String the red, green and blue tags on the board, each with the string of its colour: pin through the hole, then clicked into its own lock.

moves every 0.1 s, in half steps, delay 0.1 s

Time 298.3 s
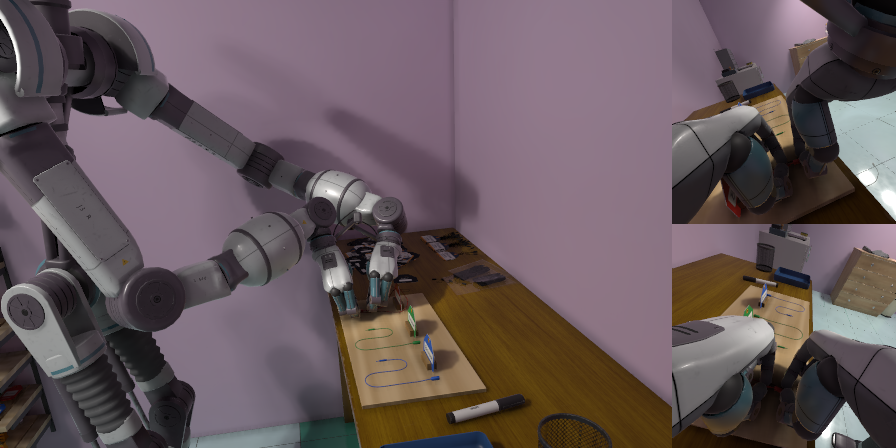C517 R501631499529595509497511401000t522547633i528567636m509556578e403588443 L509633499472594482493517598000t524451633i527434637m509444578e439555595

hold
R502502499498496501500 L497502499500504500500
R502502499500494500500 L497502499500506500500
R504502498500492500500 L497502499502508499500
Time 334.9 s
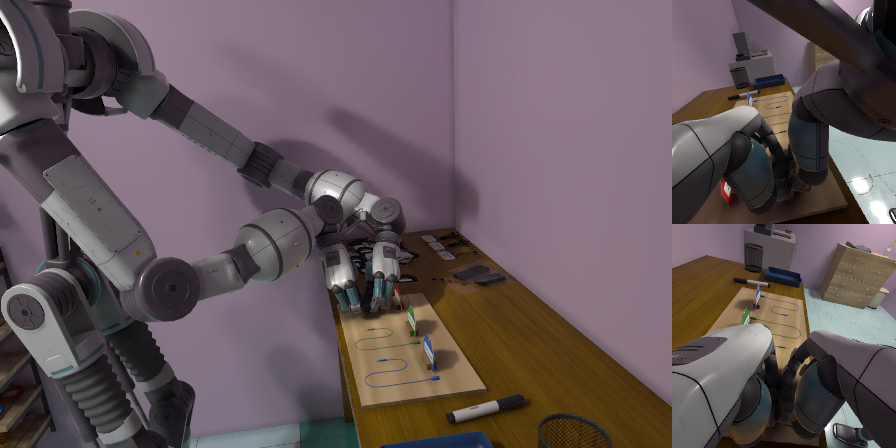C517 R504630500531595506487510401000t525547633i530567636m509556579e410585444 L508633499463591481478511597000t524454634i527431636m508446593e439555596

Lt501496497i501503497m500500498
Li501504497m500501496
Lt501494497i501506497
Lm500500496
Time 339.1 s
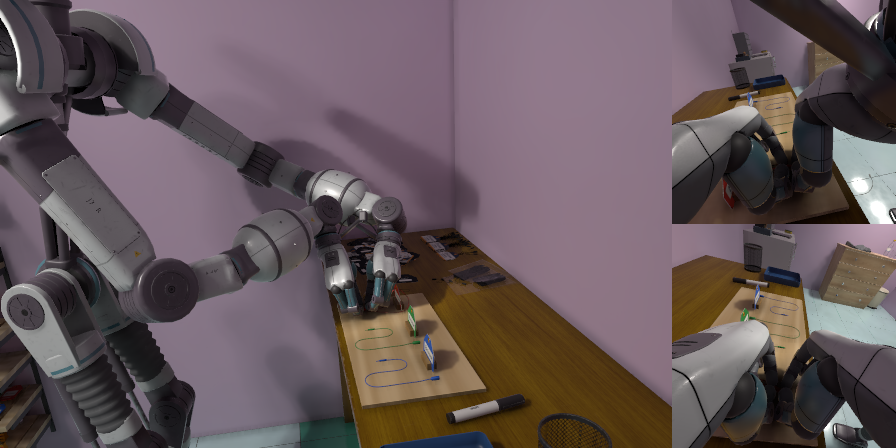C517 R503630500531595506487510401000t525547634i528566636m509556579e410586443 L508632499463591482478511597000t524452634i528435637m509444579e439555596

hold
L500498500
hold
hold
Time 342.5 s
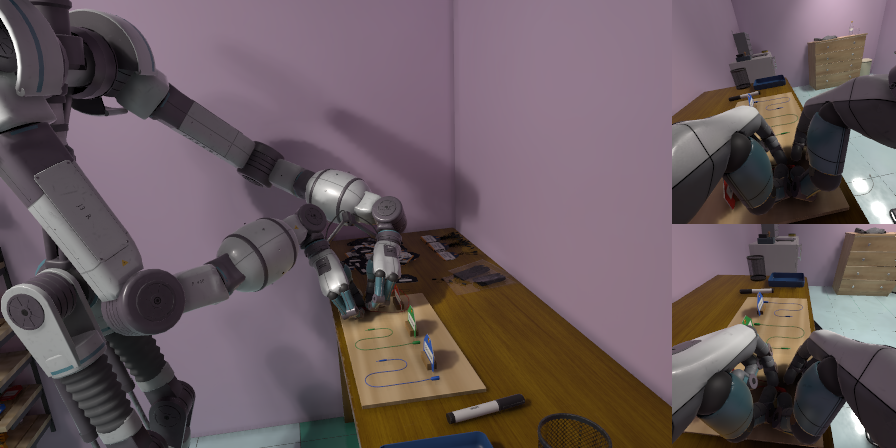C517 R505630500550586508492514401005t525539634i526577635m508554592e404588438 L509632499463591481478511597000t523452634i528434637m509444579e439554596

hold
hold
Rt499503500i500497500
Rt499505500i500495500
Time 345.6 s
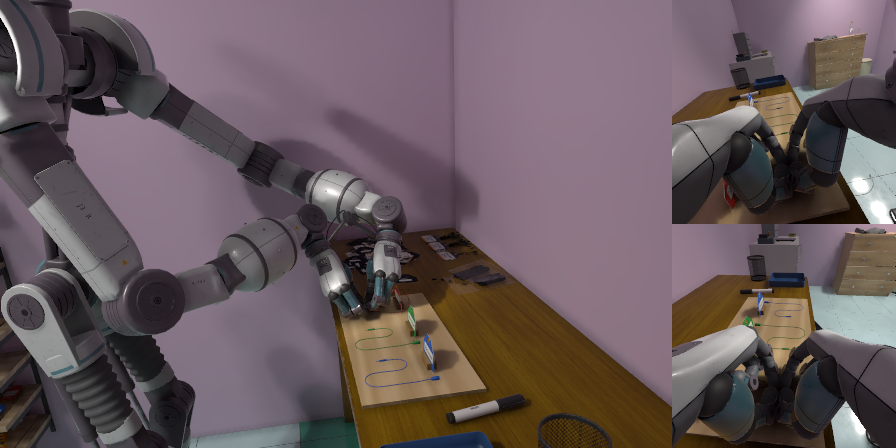C517 R505630500550586508492514401000t524547633i531567636m508555583e404588438 L509632499463591481478511597000t523452635i528435636m509444579e439554596

R498500501 L503500501
R496502502t504516492i501485490m500500499 L504498500
R494502501 L506498499
Rt504517490i503484489 L506496499
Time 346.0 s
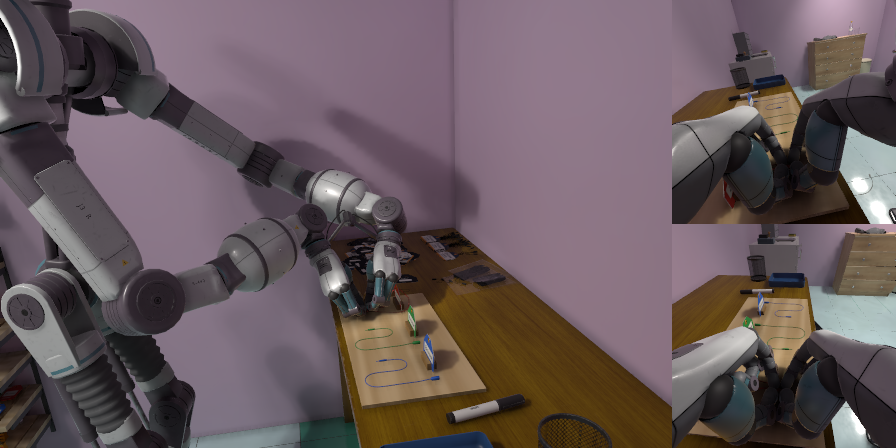C517 R505630500550586508492514401000t523547634i527567636m508555583e404588438 L509632499463591482478511597000t523453635i528435636m509444579e439554596

R494504501 L508496498
R494502501t502518489i504483489m500500499
hold
Rt502519488i503482488m500500499
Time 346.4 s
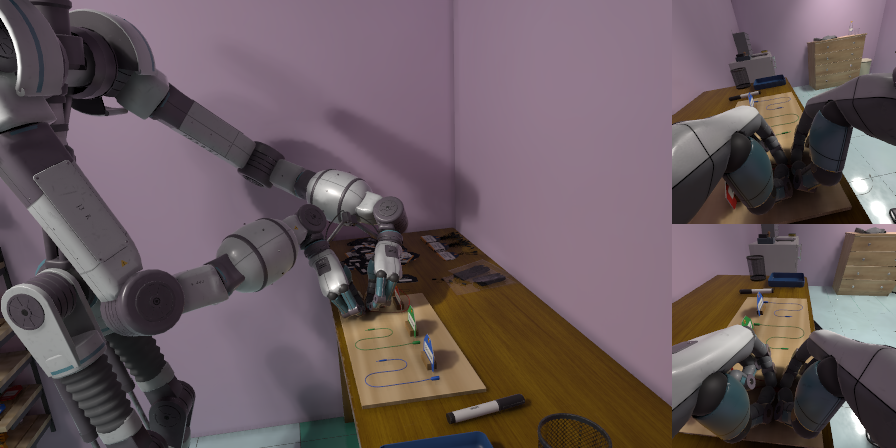C517 R504631500550586508492514401000t525547635i529567636m508555582e404588438 L509632499463591482478511597000t524452635i528435636m509444579e439554595

hold
Rt503520487i504482487m500500499 L503498501
Rt503520488i504482488m500501498
Rt503519488i504483488
Rt502515491i503486491
Rt501506497i501495497m500499500
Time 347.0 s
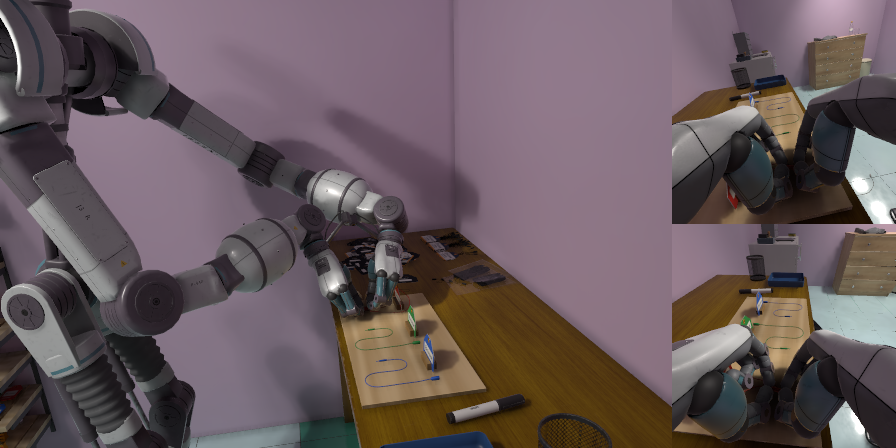C517 R504631500550586508492514401000t525547635i528566636m509556580e403589438 L509632499463591482478511597000t524452635i528435636m509444579e439554595

R500502500t500499500i500501500m500499501 L500498500
hold
R500500500t500498500i500501500 L499500498
R498496501t500498500i500503500m500500502
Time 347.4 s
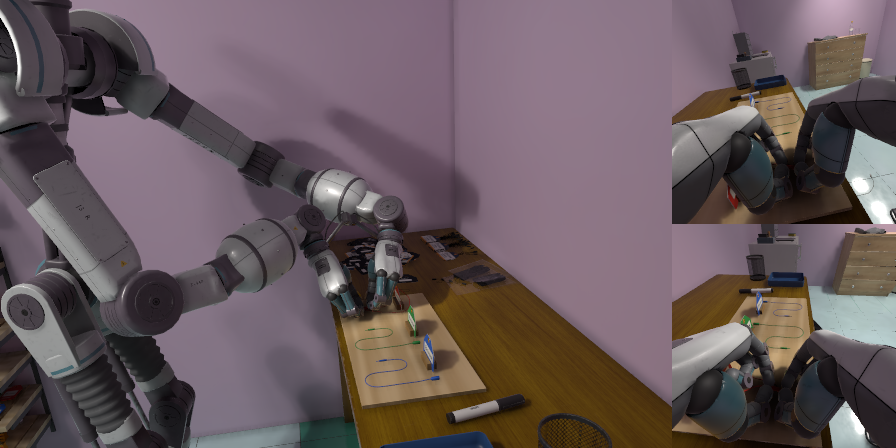C517 R504631500550586508492514401000t525547634i528567636m509555580e403589438 L509632499463591481478511597000t524452635i528435636m509444579e439554596

R498492501t500496500i499504500
R497486504501498502500t500494500i499508500m500499505
R498484505501494506500t500494499i499508500m500500507
R502488512503486514500m500500507
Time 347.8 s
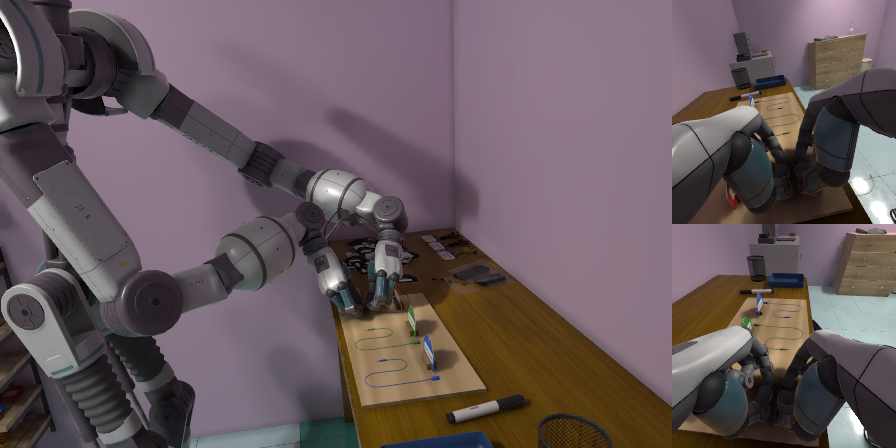C517 R503629500549587509493514401000t525543634i527571636m509555583e403589438 L509632499463591481478511597000t524452635i528435636m509444579e439554595

R507494517504480520500m500500506
R508498519506480520500m500500504 L498502501
R506498515504486516500m500500503 L498504501
R502498508503492510500 L498504501
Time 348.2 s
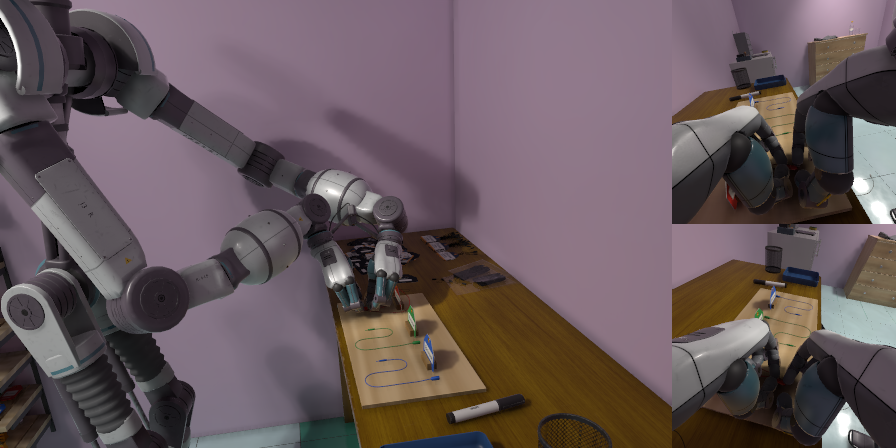C517 R504628504535592517504516401006t525539633i526577636m509554591e406587438 L509632499463591481478511597000t524452635i528435636m509444579e439554595

Rt500501500
hold
hold
hold
L497502499
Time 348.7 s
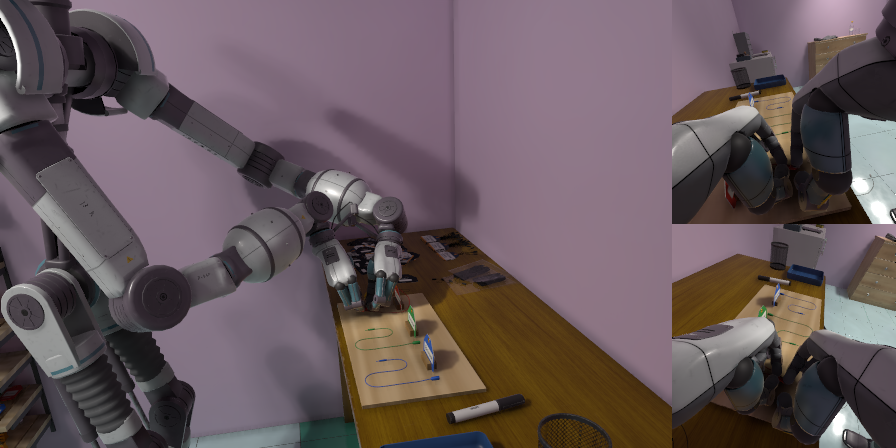C517 R504628505532593518506517402005t525540633i526577636m509554592e407587438 L509632499463591481478511597000t524452635i528435636m509444579e439555595

L497504499
hold
hold
Rt499501500i500498500
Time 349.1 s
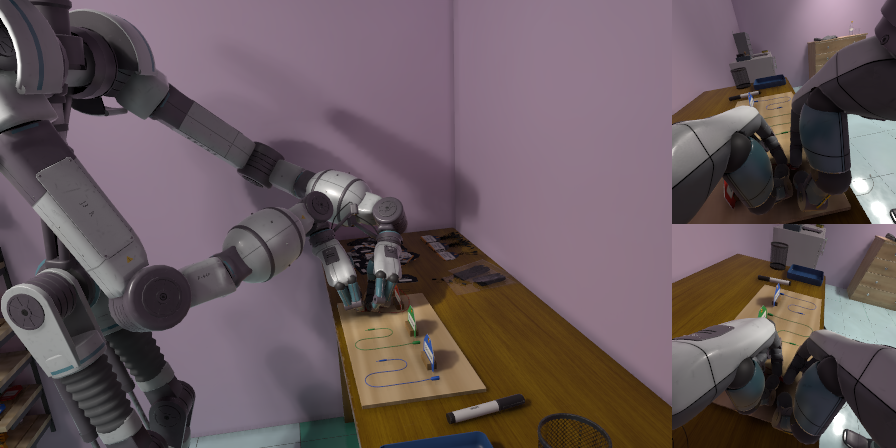C517 R504628505532593518506517402005t525540633i526577636m509554592e407587438 L509632499463591481478511597000t524452635i528435636m509444579e439555595

Rt499505500i500495500
hold
Rt500504500i501495500
Rt501503500i501495500
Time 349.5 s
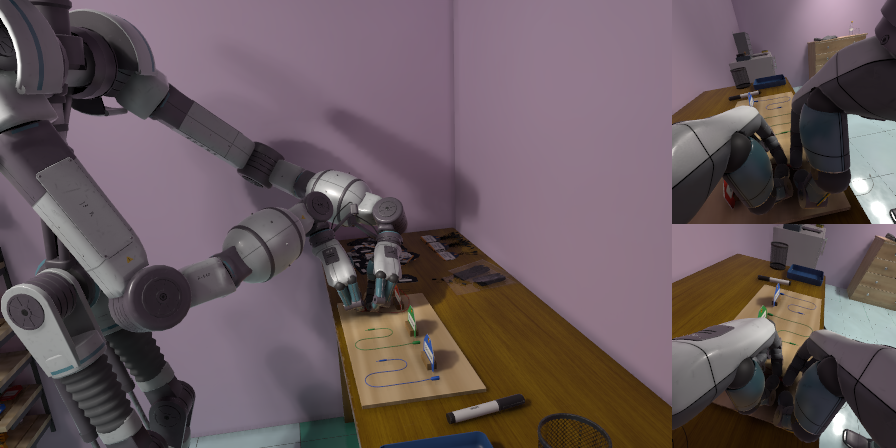C517 R504628505532593518506517402000t524543633i527573636m509554592e407587438 L509632499463591481478511597000t524452635i528435636m509444579e439555595

Rt501503500i501495500
Rt500503500i500495500
Rt500504500i500496500
Rt500504500
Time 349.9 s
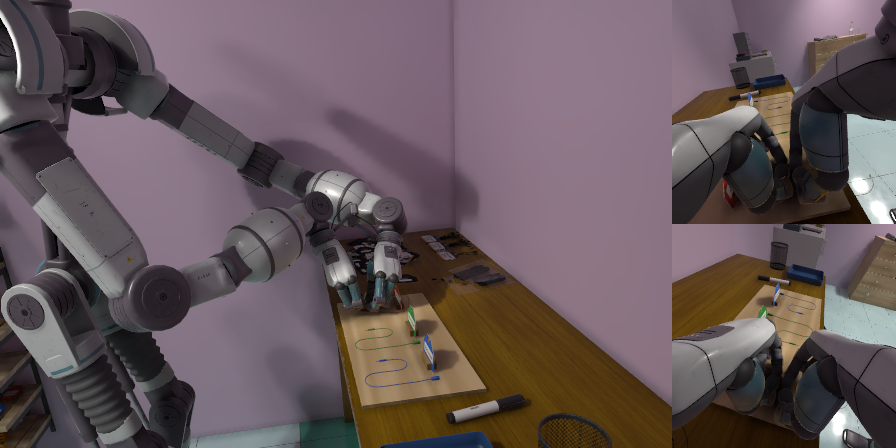C517 R504628505532593518506517402000t524547634i528568636m509554592e407587438 L509632499463591481478511597000t524452635i528435636m509444579e439555595

Rt500500499i500499499
Rt500502498i501496498m500500499
Ri501497498m500500497
Rt501504498i501496498m500500496
Rt500502499i500498499m500500496
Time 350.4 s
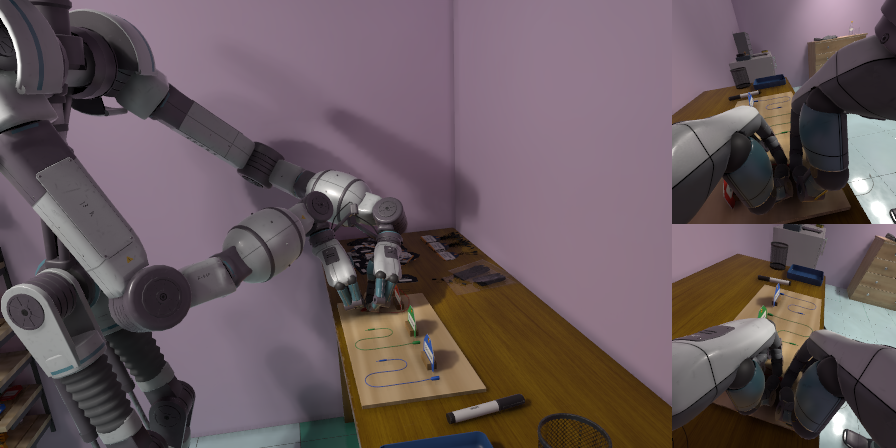C517 R504628505532593518506517402000t524548633i528565635m509554592e407587438 L509632499463591481478511597000t524452635i528435636m509444579e439555595

Rm500500496
hold
hold
R503504501m500500499
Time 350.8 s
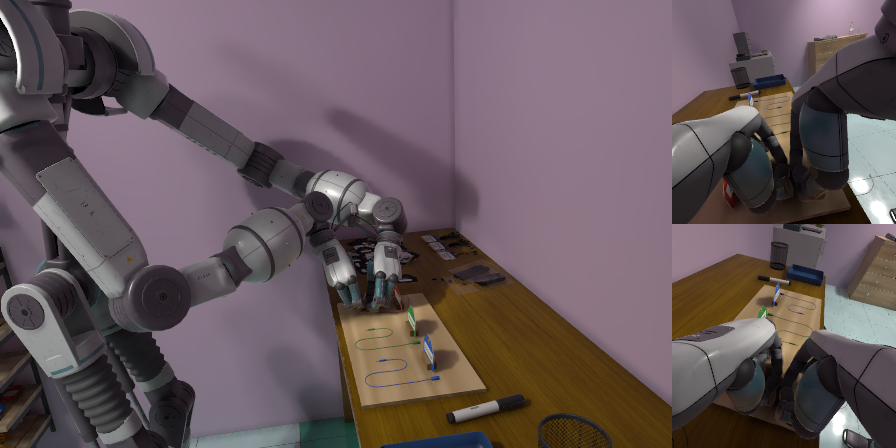C517 R504628505532593518506517402000t524549633i528565635m509554587e407587438 L509633499463591481478511597000t524452635i528435636m509444579e439555595

R504508500
R504508498 L500502500
R502506499
R500506500t500501499i500499499
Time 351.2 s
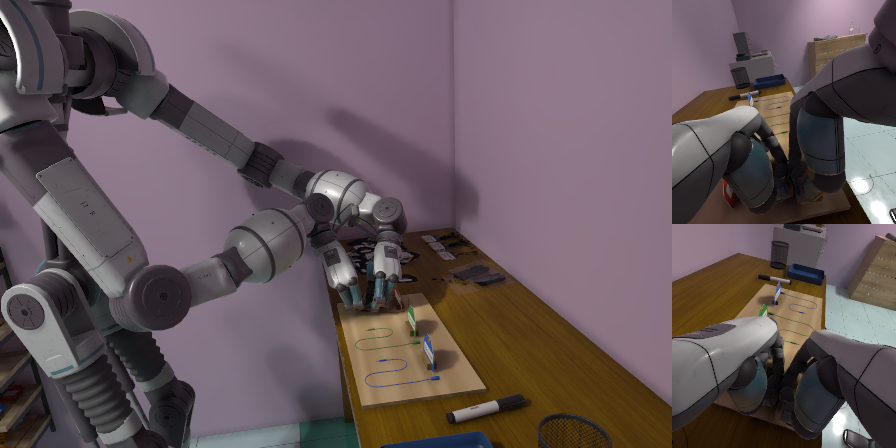C517 R504629505532593518506517402000t524549633i528565635m509554585e407587438 L509633499463591481478511597000t524452635i528435636m509444579e439555595

R500506500
R500508500e504498495
R500510500
R500512500t500501500 L500502500
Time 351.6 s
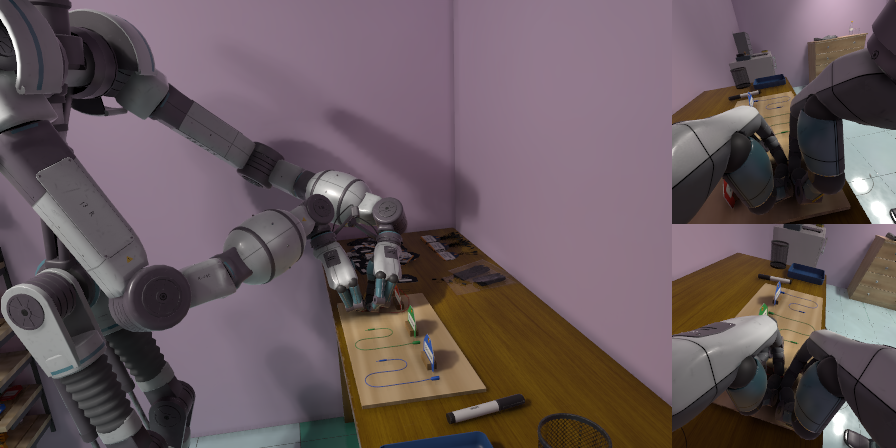C517 R504629505533593518506517402000t524548632i528565634m509554585e408587438 L509633499463591481478511597000t524452635i528435636m509444579e439555595

hold
Ri500500501 L500502500
R501512502
Ri500501501
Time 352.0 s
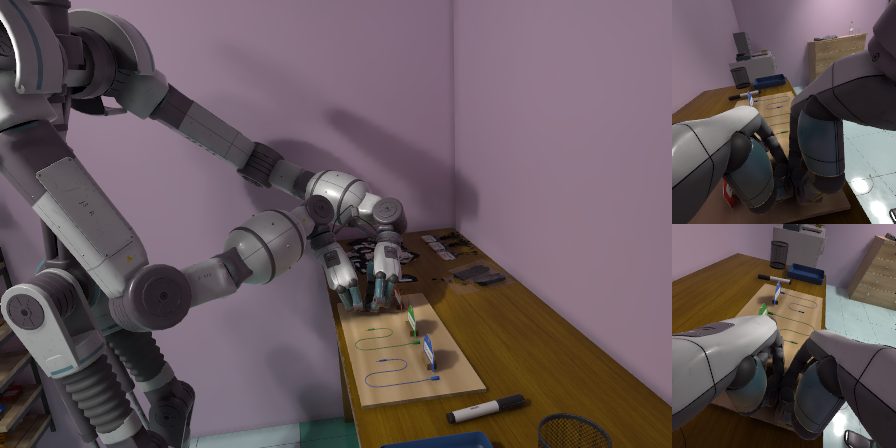C517 R504630504533593518506517402000t524548633i528564634m509554585e408586438 L509633499463591481478511597000t524452634i528435636m509444579e439555595

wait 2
R501514502t500501499
R501516502
R501518502
R501520502i500502502
R501522502t500501500
